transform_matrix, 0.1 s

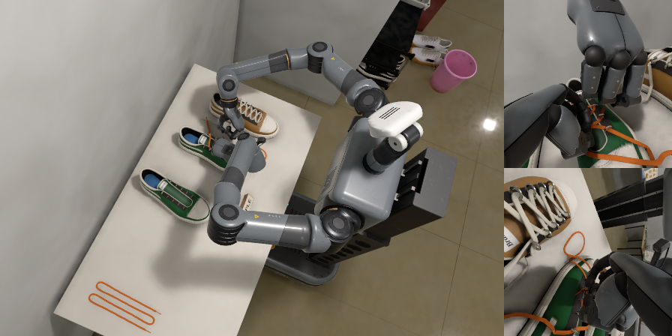R 515 -65 106, 28 51 -81, -96 15 -23, 4, tips 17 32 108, 25 61 109, 6 43 74, -13 40 66. L 505 -13 72, 16 -15 -98, -98 7 -17, 0, tips 17 -40 107, 24 -50 109, 6 -44 68, -13 -41 61. Base. Camera 324 526 1452, 3 -35 -93, -92 -38 11
right matrix: -0.005 -0.960 0.280 0.515 -0.844 0.154 0.514 -0.065 -0.537 -0.234 -0.811 0.106; gripper: 0.004; thumb: 0.017 0.032 0.108; index: 0.025 0.061 0.109; middle: 0.006 0.043 0.074; ring: -0.013 0.040 0.066
left matrix: -0.093 -0.983 0.161 0.505 -0.987 0.070 -0.147 -0.013 0.133 -0.172 -0.976 0.072; gripper: 0.000; thumb: 0.017 -0.040 0.107; index: 0.024 -0.050 0.109; middle: 0.006 -0.044 0.068; ring: -0.013 -0.041 0.061
base: 0.000 0.000 0.000

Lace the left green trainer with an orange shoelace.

right matrix: -0.039 -0.949 0.313 0.516 -0.850 0.196 0.489 -0.061 -0.525 -0.247 -0.814 0.092; thumb: 0.016 0.031 0.108; ring: -0.013 0.040 0.067
left matrix: -0.093 -0.983 0.161 0.505 -0.987 0.070 -0.146 -0.013 0.132 -0.172 -0.976 0.072; thumb: 0.018 -0.043 0.106; index: 0.024 -0.048 0.107; ring: -0.013 -0.041 0.060
